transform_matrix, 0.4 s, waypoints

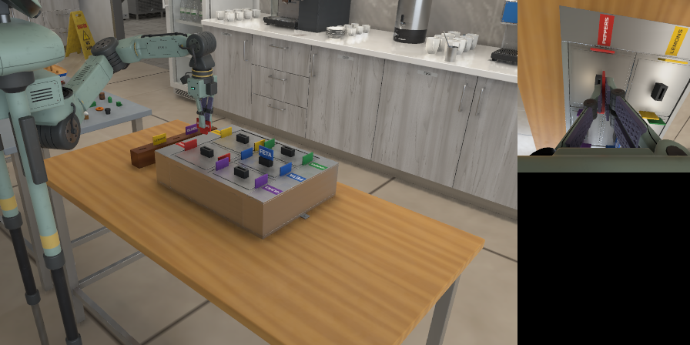R 630 -174 228, 0 1 -100, 99 13 0, 3. Base. Camera -286 -1261 750, 66 61 -44, 68 -73 2
matrix: -0.134 0.991 -0.001 0.630 0.991 0.134 0.007 -0.174 0.007 0.000 -1.000 0.228; gripper: 0.003
base: 0.000 0.000 0.000

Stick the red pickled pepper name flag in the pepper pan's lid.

matrix: -0.008 1.000 -0.005 0.621 1.000 0.008 -0.002 -0.198 -0.002 -0.005 -1.000 0.207; gripper: 0.000
